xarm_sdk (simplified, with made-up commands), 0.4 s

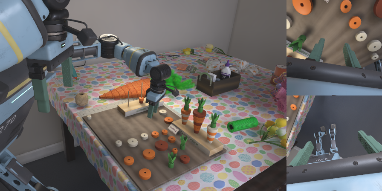R 378 -209 454, 0 0 -100, 0 -100 0, 110. L 559 335 100, -11 3 -99, -34 -94 1, 47. Base. Camera 610 -663 704, -9 88 -46, 99 12 5
right.set_servo_cartesian([377.9, -209.4, 454.4, -180.0, 0.2, 0.1])
right.set_gripper_position(850)
left.set_servo_cartesian([558.6, 335.4, 100.0, 179.5, 6.3, -19.7])
left.set_gripper_position(360)
base.move(0.0, 0.0, 0.0)

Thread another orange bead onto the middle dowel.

right.set_servo_cartesian([377.8, -209.6, 454.5, -179.9, 0.2, 0.1])
left.set_servo_cartesian([581.6, 276.6, 67.6, 179.5, 0.1, -9.2])
base.move(0.0, -0.1, 0.0)
